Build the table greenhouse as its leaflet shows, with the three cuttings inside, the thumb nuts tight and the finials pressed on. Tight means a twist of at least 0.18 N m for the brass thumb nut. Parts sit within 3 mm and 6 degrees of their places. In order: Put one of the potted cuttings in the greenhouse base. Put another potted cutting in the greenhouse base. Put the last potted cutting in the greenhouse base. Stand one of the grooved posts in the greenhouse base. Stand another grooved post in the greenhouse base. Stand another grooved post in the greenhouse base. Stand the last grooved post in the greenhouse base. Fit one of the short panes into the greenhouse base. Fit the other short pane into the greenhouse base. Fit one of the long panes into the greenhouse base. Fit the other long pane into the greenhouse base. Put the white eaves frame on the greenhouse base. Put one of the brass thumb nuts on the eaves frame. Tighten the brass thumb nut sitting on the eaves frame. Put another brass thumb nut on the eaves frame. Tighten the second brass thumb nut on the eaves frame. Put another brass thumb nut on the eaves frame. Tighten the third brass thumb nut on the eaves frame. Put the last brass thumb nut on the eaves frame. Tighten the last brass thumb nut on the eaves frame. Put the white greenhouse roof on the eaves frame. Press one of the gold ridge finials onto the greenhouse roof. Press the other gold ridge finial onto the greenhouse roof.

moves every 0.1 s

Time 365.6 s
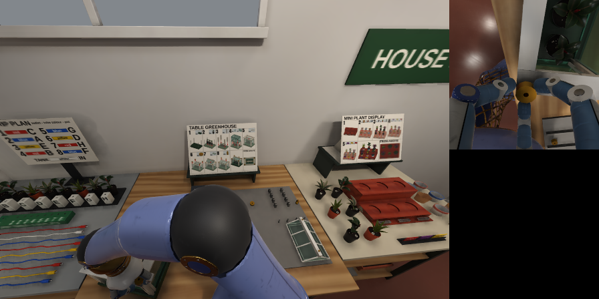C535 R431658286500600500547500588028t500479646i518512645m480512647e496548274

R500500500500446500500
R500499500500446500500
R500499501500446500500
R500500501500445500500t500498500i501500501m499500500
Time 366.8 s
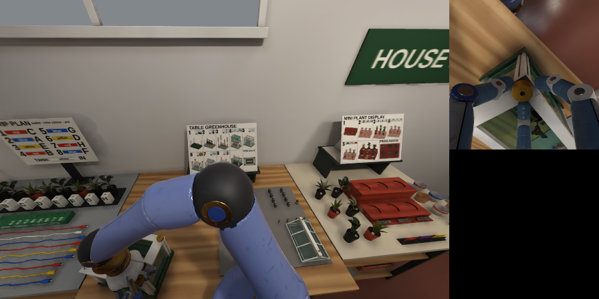C535 R431657286500600500408500462032t500476647i520512647m479512647e499550287

R500500500500446500500
R500500501500446500500
R500500500501445499500
R500500500501445499500
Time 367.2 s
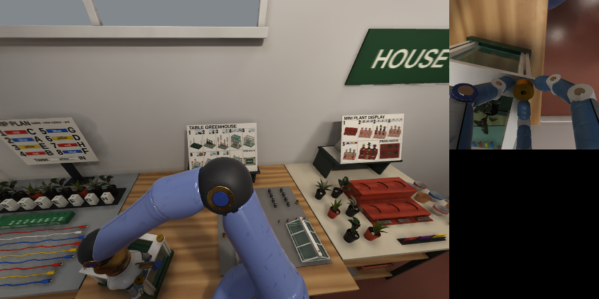C535 R431657286500600500465500406032t500476647i521512647m479512647e500552294

R500500500500446500500e503509520
R500500500500446500500
R500500500500446500500
R500500500500446500500
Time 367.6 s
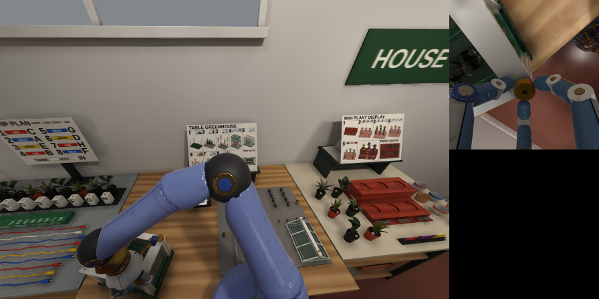C535 R431657286500600500544500410032t500476647i521512647m479512647e501556302

R500500500500446500500
R501500500500446500500
R500500500500446500500
R500500500500446500500
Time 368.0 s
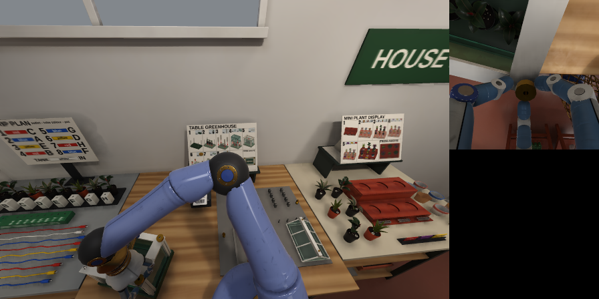C535 R431657286500600500596500471032t500476647i521512647m479512647e502562310

R500500501501446500500
R500500500501449500500
R500500500500468500500
R500500500
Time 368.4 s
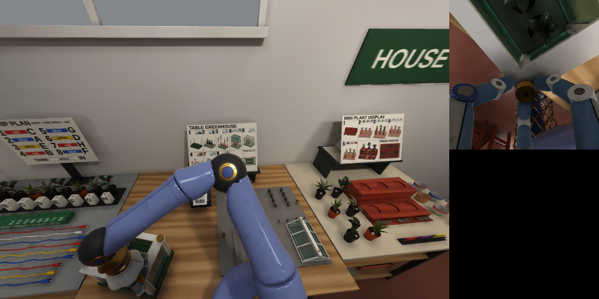C535 R431657286500600500596500529032t500476647i521512647m479512647e502567317

hold
hold
R500500500500502500500t500505500i495498500m505497500
R500500500500504500500
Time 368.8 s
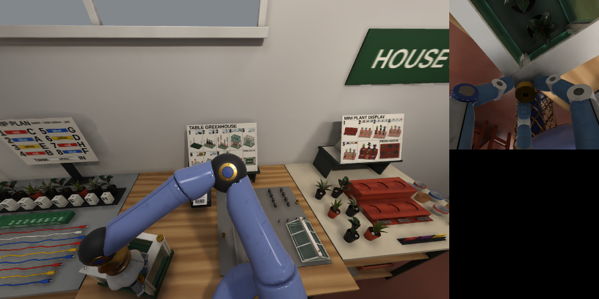C535 R431657286500600500596500527028t500478647i519511647m481511647e502568317

R501500500500506500500t500505500i495497500m505497500
R501500500500509500500t500505500i499500500m501500499
R500500500500526500500t500505500e499494494
R500500499500544500500t500502499i496498498m504498498
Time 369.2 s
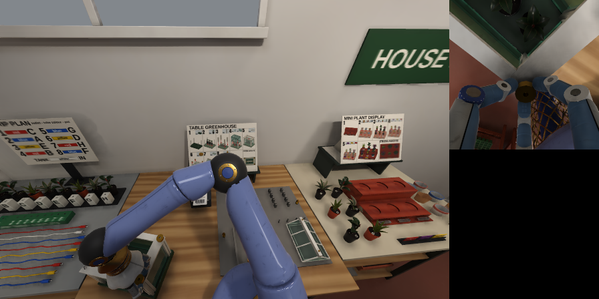C535 R431658286500600500600500498023t500483647i519510647m482510647e502566315

R500499500500553500500t500505497i490495496m509495497
R501499500500555500500t500508495i485492493m513492494
R501499499499555500500t500509495i484493492m513492493
R500499499499554500500i484495493m513492494
